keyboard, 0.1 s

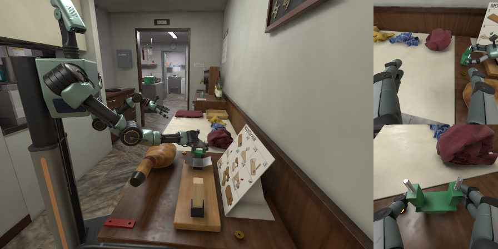R 86 484 1061, 24 57 78, 95 0 -30, 90, tips 0 -56 146, 12 52 146, -12 52 146. L -142 306 1242, 85 51 9, 6 7 -100, 126, tips 0 75 145, 12 -74 147, -12 -74 147. Base. Camera 556, 0 30 95, 100 -1 0

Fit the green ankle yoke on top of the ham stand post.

R> x15 thumb 0 14 0 index 0 -11 0 middle 0 -10 0
